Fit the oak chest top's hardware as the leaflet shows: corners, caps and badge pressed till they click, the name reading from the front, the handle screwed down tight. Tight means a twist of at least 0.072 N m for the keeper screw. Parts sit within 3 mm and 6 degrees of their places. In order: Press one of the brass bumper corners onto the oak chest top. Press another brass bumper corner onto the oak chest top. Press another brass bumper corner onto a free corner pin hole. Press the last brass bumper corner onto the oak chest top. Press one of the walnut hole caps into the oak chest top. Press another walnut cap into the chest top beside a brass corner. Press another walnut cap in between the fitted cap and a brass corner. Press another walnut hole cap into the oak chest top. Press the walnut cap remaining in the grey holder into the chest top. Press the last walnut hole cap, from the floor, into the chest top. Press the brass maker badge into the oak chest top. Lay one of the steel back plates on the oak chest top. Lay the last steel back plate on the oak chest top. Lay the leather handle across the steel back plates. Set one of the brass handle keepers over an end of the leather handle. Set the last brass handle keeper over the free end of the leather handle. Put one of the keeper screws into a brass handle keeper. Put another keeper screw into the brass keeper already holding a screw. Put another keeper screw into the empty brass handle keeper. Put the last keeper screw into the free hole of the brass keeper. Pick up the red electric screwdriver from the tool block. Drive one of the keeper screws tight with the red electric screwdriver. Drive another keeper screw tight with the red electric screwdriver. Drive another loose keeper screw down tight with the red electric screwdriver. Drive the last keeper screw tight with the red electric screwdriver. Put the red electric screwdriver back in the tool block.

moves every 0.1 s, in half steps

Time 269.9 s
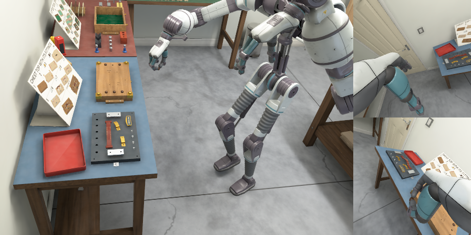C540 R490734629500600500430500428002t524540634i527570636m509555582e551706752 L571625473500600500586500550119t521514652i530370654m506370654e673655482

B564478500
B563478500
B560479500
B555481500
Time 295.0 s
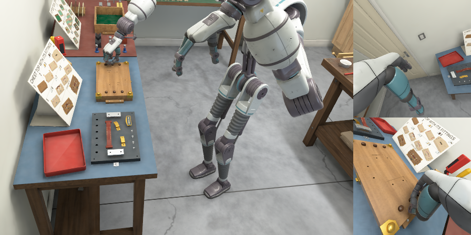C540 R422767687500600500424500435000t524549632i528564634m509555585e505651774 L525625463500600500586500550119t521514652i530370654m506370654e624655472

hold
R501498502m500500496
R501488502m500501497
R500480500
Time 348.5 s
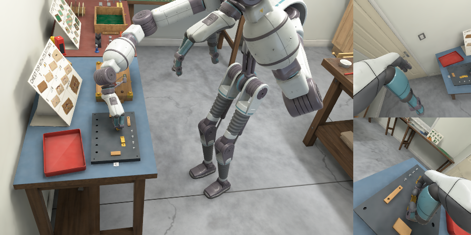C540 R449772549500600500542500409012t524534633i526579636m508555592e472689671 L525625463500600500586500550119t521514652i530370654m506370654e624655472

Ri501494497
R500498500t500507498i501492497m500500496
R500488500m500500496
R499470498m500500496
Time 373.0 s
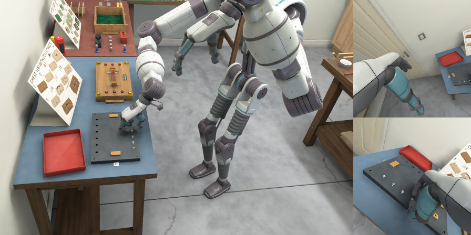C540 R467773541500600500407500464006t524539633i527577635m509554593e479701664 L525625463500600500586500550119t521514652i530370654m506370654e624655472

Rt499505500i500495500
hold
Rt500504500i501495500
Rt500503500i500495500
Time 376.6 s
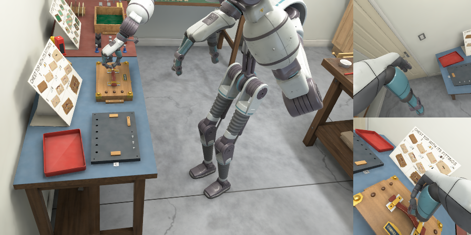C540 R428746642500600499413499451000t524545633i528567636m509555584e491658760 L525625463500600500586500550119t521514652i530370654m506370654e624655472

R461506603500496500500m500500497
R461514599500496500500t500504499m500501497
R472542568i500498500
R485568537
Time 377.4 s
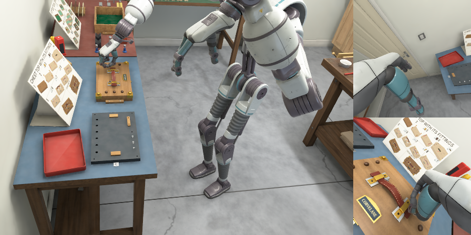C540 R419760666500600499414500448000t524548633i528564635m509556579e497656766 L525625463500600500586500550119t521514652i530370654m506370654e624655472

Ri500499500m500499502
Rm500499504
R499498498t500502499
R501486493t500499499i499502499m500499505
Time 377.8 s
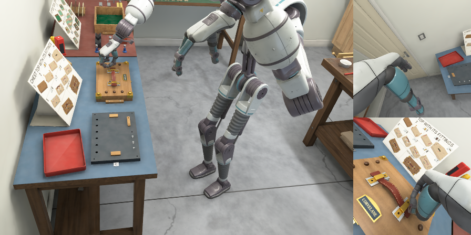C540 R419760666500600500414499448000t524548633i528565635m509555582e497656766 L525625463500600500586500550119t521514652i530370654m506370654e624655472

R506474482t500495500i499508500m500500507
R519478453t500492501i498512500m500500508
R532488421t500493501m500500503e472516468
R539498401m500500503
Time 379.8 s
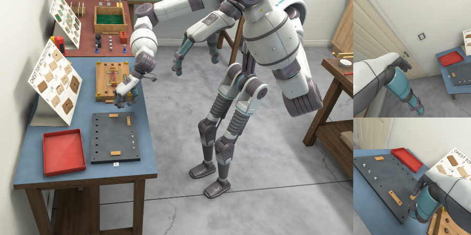C540 R458757566500600500414500449006t524540634i526577635m509554593e472689695 L525625463500600500586500550119t521514652i530370654m506370654e624655472

R543500395e503524393
R540500394e507520393
R539506397e514518394
R535526414e521522411
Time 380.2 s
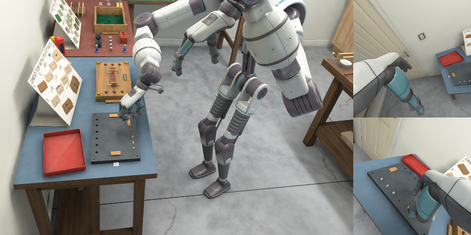C540 R467758544500600500414500449006t524540634i526577635m509554593e474694672 L525625463500600500586500550119t521514652i530370654m506370654e624655472

R527546435e524528434
R517552463500500500500e521526461
R508540484
R500520496
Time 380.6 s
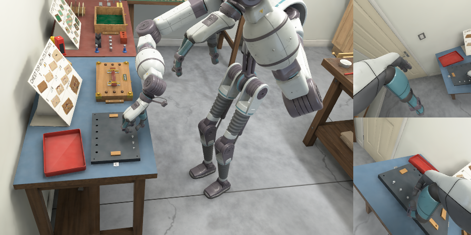C540 R471767534500600501414501449006t524540634i526577635m509554593e478698661 L525625463500600500586500550119t521514652i530370654m506370654e624655472

hold
hold
hold
R496506495
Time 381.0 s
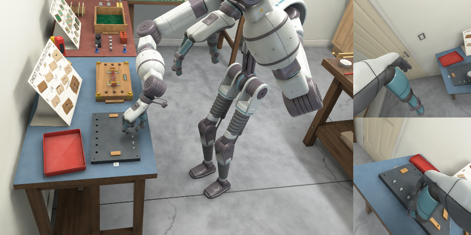C540 R471768534500600500414500449006t524540634i526577635m509554593e479699661 L525625463500600500586500550119t521514652i530370654m506370654e624655472

R493512488
R491516484
R492516486
R494514492
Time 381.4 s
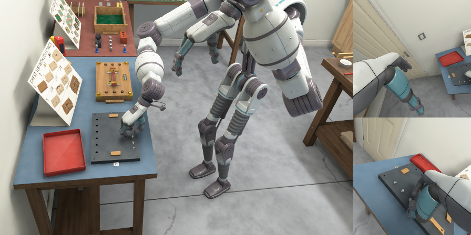C540 R469771531500600500414500449006t524540634i526577635m509554593e480700659 L525625463500600500586500550119t521514652i530370654m506370654e624655472

R498512496
hold
hold
hold
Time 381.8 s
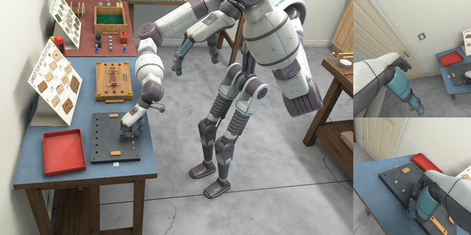C540 R469773531500600500414500449006t524540634i526577635m509554593e480701658 L525625463500600500586500550119t521514652i530370654m506370654e624655472

Rt500502499i500498500
Rt500506499i500495500
Rt500505500
Rt500504500i500495500
Rt500502500i500495500
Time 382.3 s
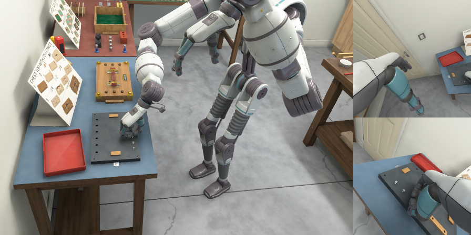C540 R469773531500600500414500449000t524544633i527573635m509554593e480701658 L525625463500600500586500550119t521514652i530370654m506370654e624655472

Rt500503500i500495500
Rt500503500i500495500
Rt500504500i500496500
Rt500500499i500498499
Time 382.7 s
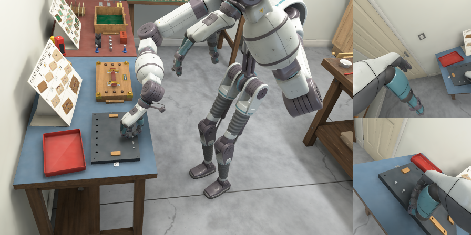C540 R469773531500600500414500449000t524546634i527568636m509554593e480701658 L525625463500600500586500550119t521514652i530370654m506370654e624655472

R500502500t501503497i501497497m500500498
Rt501505496i501495496m500499496
hold
Rm500500496
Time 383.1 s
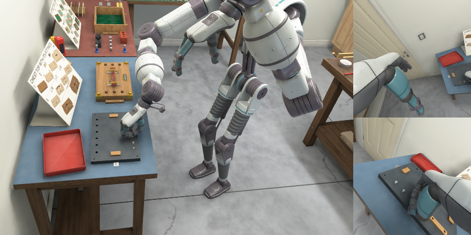C540 R469773531500600500414500449000t524546633i527568635m509554589e480701658 L525625463500600500586500550119t521514652i530370654m506370654e624655472

R500496500m500500496
R500492500m500500496
R500484500m500500496
R500478500
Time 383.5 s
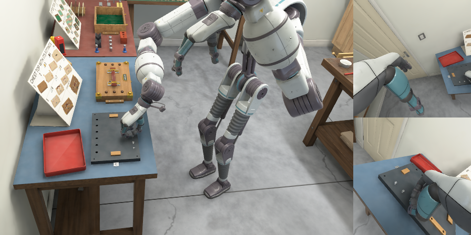C540 R469771531500600500414500449000t524546633i527568635m509554585e480700658 L525625463500600500586500550119t521514652i530370654m506370654e624655472

R500476500m500500496
R500480500e491486499
R500488500m500501497
hold
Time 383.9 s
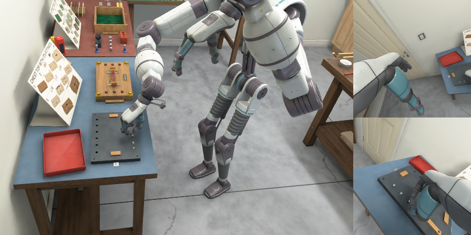C540 R469767531500600500414500449000t524546633i527568635m509554581e478698659 L525625463500600500586500550119t521514652i530370654m506370654e624655472

hold
R499484503m500501499
R498464505
R496440510
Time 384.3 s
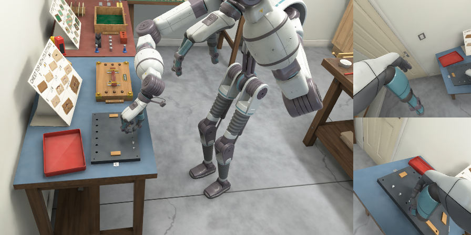C540 R469763531500600500414500449000t524546633i527568635m509556579e478697659 L525625463500600500586500550119t521514652i530370654m506370654e624655472

R493428520e479468522
R485434541500500500500e474466541
R477450559e475470560
R471476577e481482575
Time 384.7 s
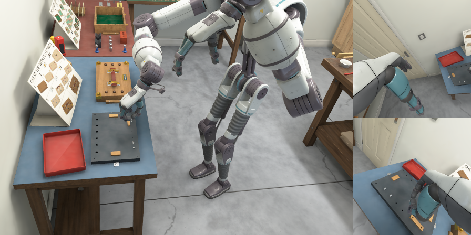C540 R466750539500600499414499448000t524546633i527568635m509556579e473691668 L525625463500600500586500550119t521514652i530370654m506370654e624655472

R467490583e487486583
R466500586e492488586
R468502585e495486587
R468502585e497484586
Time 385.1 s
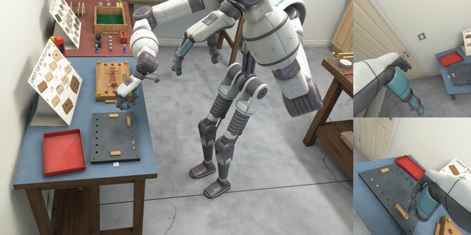C540 R459749557500600499414499448000t524546633i527568635m509556579e471688686 L525625463500600500586500550119t521514652i530370654m506370654e624655472

R470502584e501484586
R468500585e503480585
R466498586e507478584
R469502587e509478583
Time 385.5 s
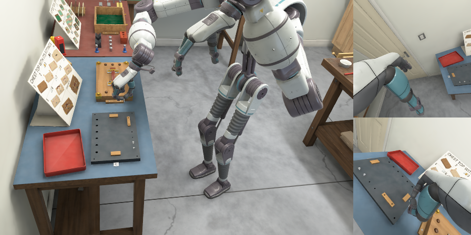C540 R452749575500600500414500448000t524546633i527568635m509556579e471684704 L525625463500600500586500550119t521514652i530370654m506370654e624655472

R470500584e512476582
R468502585e514474581
R467500583e518472579
R468502585e519472577
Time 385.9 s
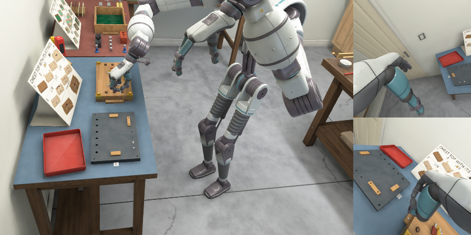C540 R446749593500600500414500448000t524546633i527568635m509556579e474679721 L525625463500600500586500550119t521514652i530370654m506370654e624655472

R468498585e521470576
R469500587e525470574
R468500585e527468571
R467500583e528466566
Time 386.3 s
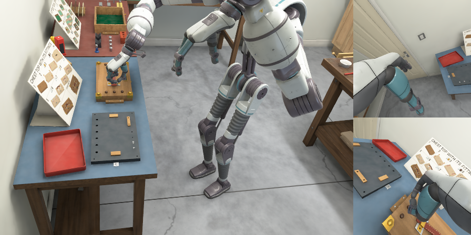C540 R440749609500600500414500448000t524546633i527568635m509556579e479672737 L525625463500600500586500550119t521514652i530370654m506370654e624655472

R468502585e529466564
R469502587e531468563
R468500585e532466560
R468500585e532466556
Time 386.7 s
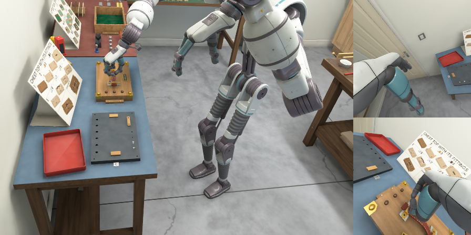C540 R433749630500600500414500448000t524546633i527568635m509556579e486665750 L525625463500600500586500550119t521514652i530370654m506370654e624655472

R468498585e532466551
R468500585e532466550
R468502585
R469502582
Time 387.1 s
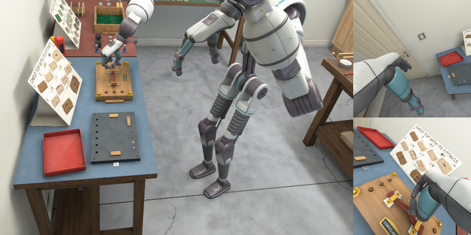C540 R426749648500600500414500448000t524546633i527568635m509556579e493658761 L525625463500600500586500550119t521514652i530370654m506370654e624656472

R471502577
R476512566
R481522553
R487534536
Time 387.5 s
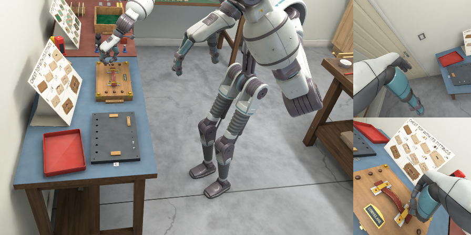C540 R421751662500600500414500449000t524546633i527568635m509556579e498654767 L525625463500600500586500550119t521514652i530370654m506370654e624655472

R490544524
R495544513
R496534510501500502500
R500518504
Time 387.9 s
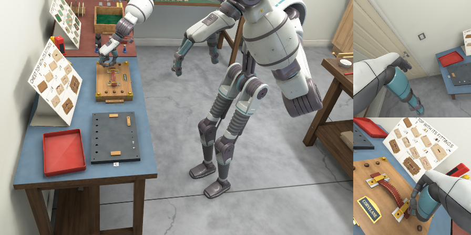C540 R419759666500600500414500448000t524546633i527568635m509556579e498656766 L525625463500600500586500550119t521514652i530370654m506370654e624655472

hold
R500500500
hold
hold
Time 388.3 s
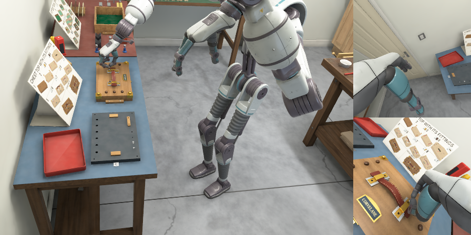C540 R419760666500600500414500448000t524546633i527568635m509556579e498656766 L525625463500600500586500550119t521514652i530370654m506370654e624655472

R500504500
R498508501499500498500
R499510503
R501508502
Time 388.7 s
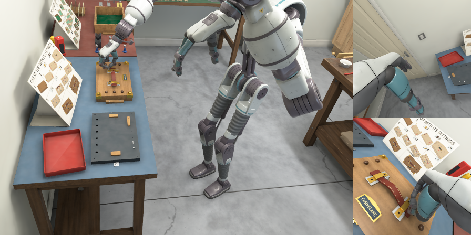C540 R419762666500600500414500449000t524546633i527568635m509556579e497657766 L525625463500600500586500550119t521514652i530370654m506370654e624655472

R502508499
R499508498
R499508498
R500508500
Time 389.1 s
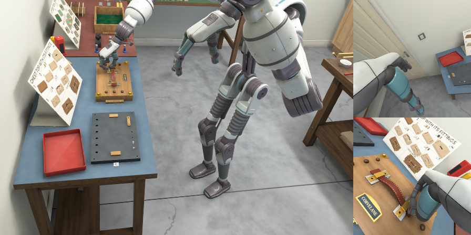C540 R419764666500600500414500448000t524546633i527568635m509556579e497658766 L525625463500600500586500550119t521514652i530370654m506370654e624655472

hold
hold
hold
Rt501503499i501497499
Rt501500500i500499500
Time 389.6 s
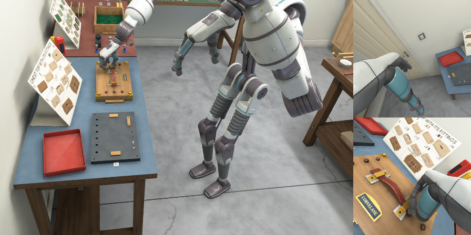C540 R419764666500600500414500448000t524546633i528568636m509556579e497658766 L525625463500600500586500550119t521514652i530370654m506370654e624655472

Rt500499500i500501500
hold
Rt500498500i500502500
Rt500496500i499506500m500499506
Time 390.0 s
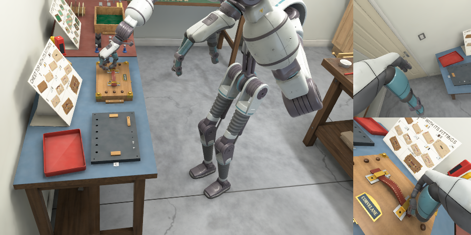C540 R419764666500600500414500448000t524545633i527569635m509556579e497658766 L525625463500600500586500550119t521514652i530370654m506370654e624655472

Rt500496500i499506500m500498509
Rt500498500m500498509
Rm500500507
Rm500501505
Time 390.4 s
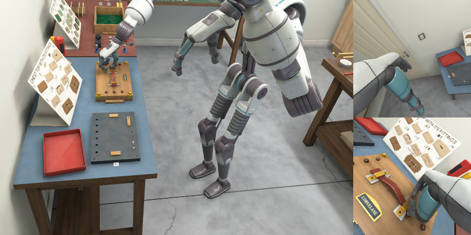C540 R419764666500600500414500448003t524541633i527575636m509554590e497658766 L525625463500600500586500550119t521514652i530370654m506370654e624655472

hold
hold
R500492500t500498500i500502500
R500478500m500500501
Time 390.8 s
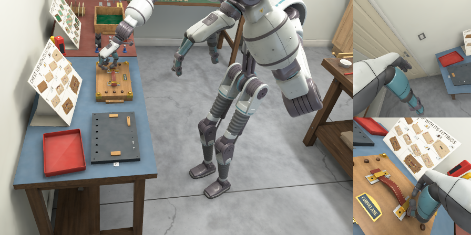C540 R419763666500600500414500448004t524541633i527576635m509555592e497658766 L525625463500600500586500550119t521514652i530370654m506370654e624655472

R504464488
R512458467
R523468441e484502483
R532486415e471516467
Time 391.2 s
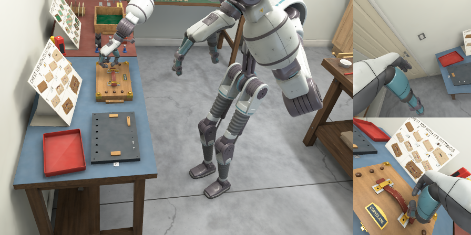C540 R423756657500600499414500449006t524540633i527577636m509555593e496657765 L525625464500600500586500550119t521514652i530370654m506370654e624655472

R536498400
R539504397
R537498396
R537498398
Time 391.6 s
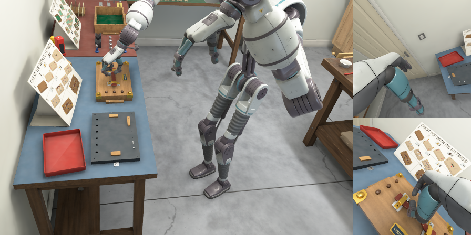C540 R431756635501600500414500449006t524540633i527577636m509555593e489664755 L525625463500600500586500550119t521514652i530370654m506370654e624655472

R540502399e464540435
R539500397e464538430
R537500398e467540427
R539504397e468542423
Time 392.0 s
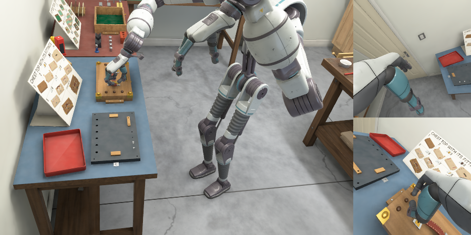C540 R438756616501600500414500449006t524540633i527577636m509555593e482673740 L525625463500600500586500550119t521514652i530370654m506370654e624655472

R537502398e471540419
R540500399e473540416
R538498399e476536412
R540502399e478536407
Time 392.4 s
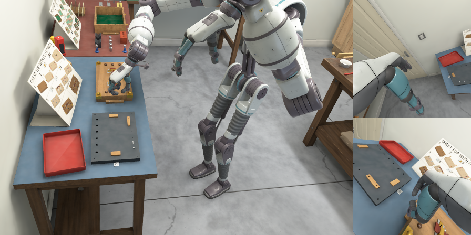C540 R446757595501600500414500448006t524540633i527577636m509555593e476681722 L525625463500600500586500550119t521514652i530370654m506370654e624655472

R537500398e484534405
R539500397e487532401
R540502399e491530400
R540502399e494528398
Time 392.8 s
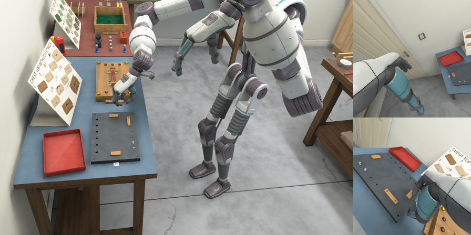C540 R455757570501600500414501448006t524540633i527577636m509555593e473688701 L525625463500600500586500550119t521514652i530370654m506370654e624655472

R538500399e499524399
R538500399e502522397
R538502399e506520396
R539500397e510516394
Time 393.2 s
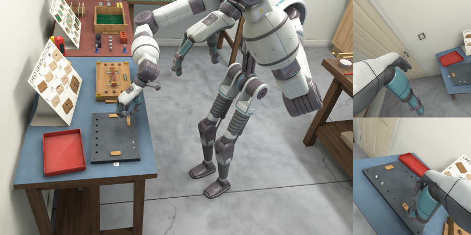C540 R463757549501600500414501449006t524540633i527577636m509555593e473693680 L525625463500600500586500550119t521514652i530370654m506370654e624655472

R539498397501502502500e514512394
R540502399e519512395
R535520412e523516410
R526544433e528522432
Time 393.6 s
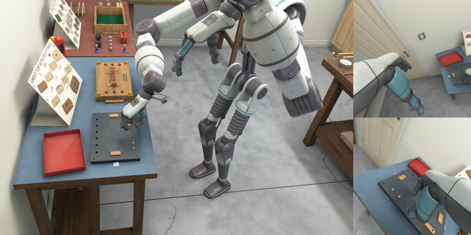C540 R470759530500600501414501449006t524540633i527577636m509555593e477696658 L525625463500600500586500550119t521514652i530370654m506370654e624655472

R516554456
R509546479
R501528493
hold
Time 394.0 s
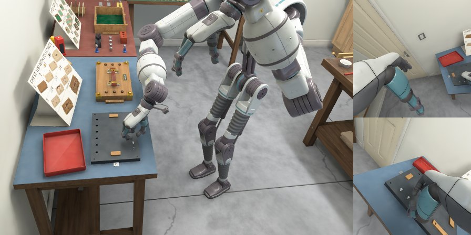C540 R472768524500600501414500449006t524540633i527577636m509555593e482700651 L525625463500600500586500550119t521514652i530370654m506370654e624655472

R500502500
hold
hold
hold
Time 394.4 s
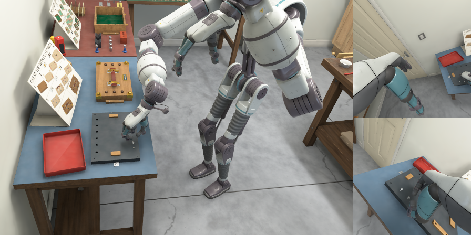C540 R472768524500600500414500449006t524540633i527577636m509555593e482700651 L525625463500600500586500550119t521514652i530370654m506370654e624655472

R496506495
R494512490500498500500
R494516485
R495516487
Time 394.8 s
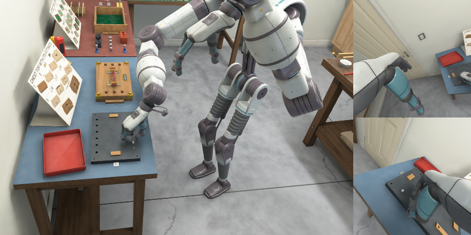C540 R471771522500600501414500448006t524540633i527577636m509555593e483700649 L525625463500600500586500550119t521514652i530370654m506370654e624655472

R494516492498500501500
R497514497
hold
hold
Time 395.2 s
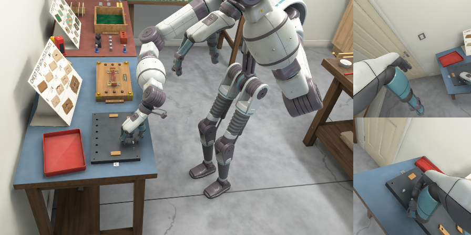C540 R471773521500600500414500448006t524540633i527577636m509555593e484702649 L525625463500600500586500550119t521514652i530370654m506370654e624655472

hold
Rt500503500i500498500
Rt500506500i500495500
hold
Rt500504500i501495500
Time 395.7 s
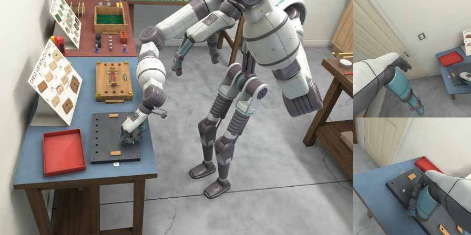C540 R471773521500600500414500448000t524544633i527573636m509555593e484702649 L525625463500600500586500550119t521514652i530370654m506370654e624655472

Rt500503500i501495500
Ri501495500
Rt500503500i500495500
Rt500499499i500499499
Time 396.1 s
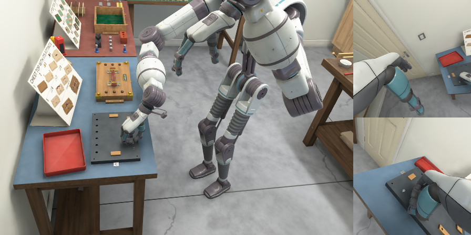C540 R471773521500600500414500448000t524546634i527568636m509555593e484702649 L525625463500600500586500550119t521514652i530370654m506370654e624655472

Rt500502498i500498498m500500499
Rt501504497i501496497m500499496
Rt501506497i501495497
R500496500m500500496
